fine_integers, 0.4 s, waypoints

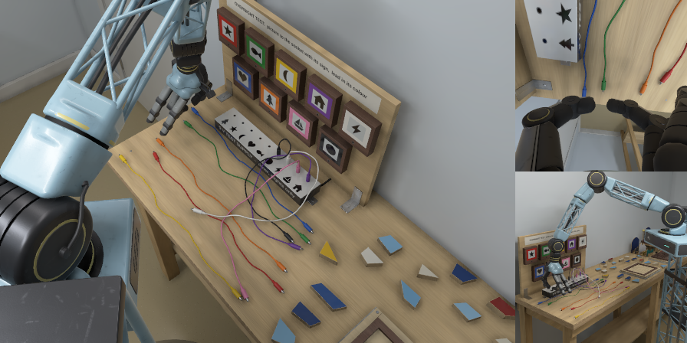R 759 -184 100, 13 8 -99, -63 78 -2, 17, tips 0 -21 158, 30 124 157, 0 19 160, -30 125 157. Base. Camera -302 -284 1156, 60 -6 -80, -10 -99 0
75897,-18422,9979,-10040,28202,434,1717,0,-2148,15802,3034,12430,15716,0,1899,15998,-3034,12466,15680,0,0,0

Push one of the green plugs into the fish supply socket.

78260,-15565,5860,-8229,26912,2079,1716,0,-2137,15807,3034,12458,15691,0,1874,15982,-3034,12425,15733,-6,0,-2
